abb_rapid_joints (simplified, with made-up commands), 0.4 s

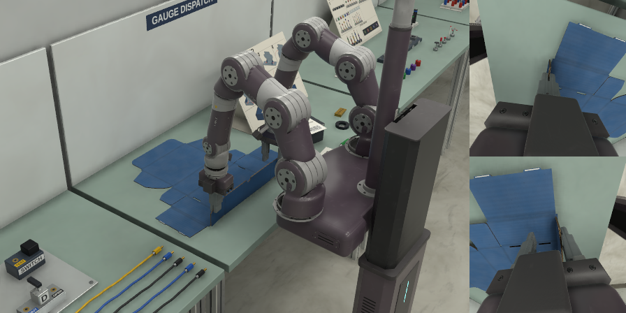R joints -1 26 31 107 0 16 87, 389 -184 60, -1 0 -100, -100 -6 1, 51. L joints -7 22 35 110 0 13 102, 367 153 63, 1 0 -100, 100 9 1, 2. Torso joints 734. Base. Camera -586 1309 1174, 52 -67 -53, -79 -62 2
T_ROB_R: MoveAbsJ [-0.9,26.3,31.5,106.6,0.4,16.0,87.1], v10, fine, tool0;
T_ROB_R: g_MoveTo 51.3;
T_ROB_L: MoveAbsJ [-6.6,21.6,35.2,110.1,-0.3,12.6,101.8], v10, fine, tool0;
T_ROB_L: g_MoveTo 1.8;
Set_torso [734.0];
Set_base [0.0,0.0,0.0];

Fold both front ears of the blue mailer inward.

T_ROB_R: MoveAbsJ [-1.0,26.4,31.4,106.4,0.4,16.2,87.2], v10, fine, tool0;
T_ROB_R: g_MoveTo 0.0;
T_ROB_L: MoveAbsJ [-6.6,22.2,35.1,109.6,-0.1,13.0,101.4], v10, fine, tool0;
T_ROB_L: g_MoveTo 0.0;
Set_base [0.1,0.0,0.0];
